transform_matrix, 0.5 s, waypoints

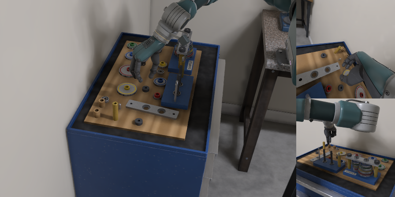R 530 -37 123, 1 0 -100, 83 56 0, 25, tips 15 26 125, 24 66 126, 6 67 126, -10 40 66, -22 39 59. Base. Camera 334 950 831, 14 -77 -62, -98 -21 3
matrix: -0.563 0.826 0.006 0.530 0.826 0.563 -0.001 -0.037 -0.004 0.004 -1.000 0.123; gripper: 0.025; thumb: 0.015 0.026 0.125; index: 0.024 0.066 0.126; middle: 0.006 0.067 0.126; ring: -0.010 0.040 0.066; little: -0.022 0.039 0.059
base: 0.000 0.000 0.000

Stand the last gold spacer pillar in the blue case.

matrix: -0.564 0.826 0.008 0.604 0.826 0.564 -0.010 0.076 -0.013 0.001 -1.000 0.104; index: 0.024 0.067 0.126; ring: -0.010 0.040 0.065; little: -0.021 0.039 0.059
